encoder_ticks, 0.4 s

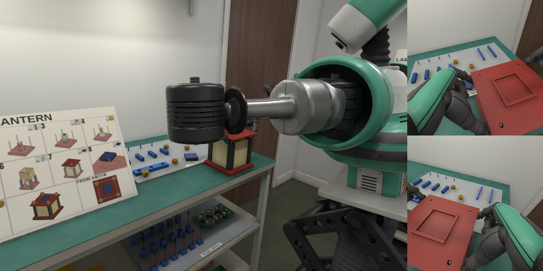R joints 65 46 -63 126 -137 68 -97, 477 -8 143, 1 49 -87, 100 1 2, 64, tips 13 -9 122, 15 96 126, 6 44 74, -10 40 66, -21 39 59. L joints 99 78 -98 132 60 -42 78, 469 150 143, 3 -50 -86, -100 -5 -1, 63, tips 15 8 122, 16 -96 126, 7 -44 74, -10 -40 66, -21 -39 59. Torso joints 225. Base. Camera -154 726 416, 73 -61 -30, -63 -78 4
2790,2572,1334,3480,488,2819,948,64,13,-9,122,15,96,126,6,44,74,-10,40,66,-21,39,59,3172,2939,934,3545,2734,1565,2939,63,15,8,122,16,-96,126,7,-44,74,-10,-40,66,-21,-39,59,225,0,0,2048

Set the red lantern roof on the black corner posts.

2786,2568,1329,3479,483,2811,946,62,19,-8,122,19,95,127,6,44,74,-10,40,66,-21,39,59,3166,2931,932,3545,2726,1573,2941,61,19,8,123,21,-92,127,7,-44,74,-10,-40,66,-21,-39,60,225,0,0,2048
